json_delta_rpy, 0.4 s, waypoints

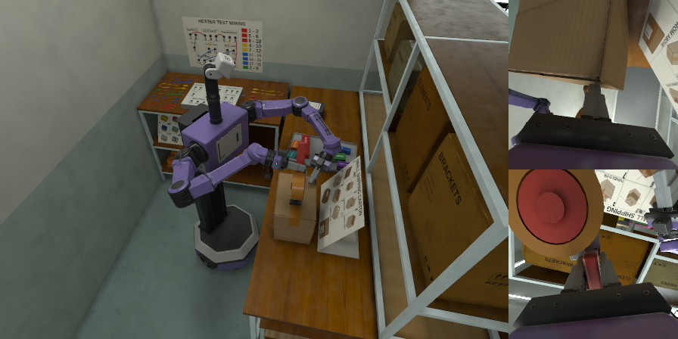R 574 -53 400, 91 39 -15, -42 81 -41, 26. L 587 49 221, -2 -88 -47, 100 -4 1, 0. Base. Camera 927 -859 1276, -42 56 -72, 81 59 -1

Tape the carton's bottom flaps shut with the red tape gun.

{"right": {"position": {"x": -47.8, "y": 97.5, "z": -13.7}, "rotation": {"roll": -7.7, "pitch": -3.8, "yaw": 0.7}, "grip": 0.00}, "left": {"position": {"x": 0.8, "y": -0.3, "z": -11.3}, "rotation": {"roll": 0.4, "pitch": 0.5, "yaw": -1.0}}}
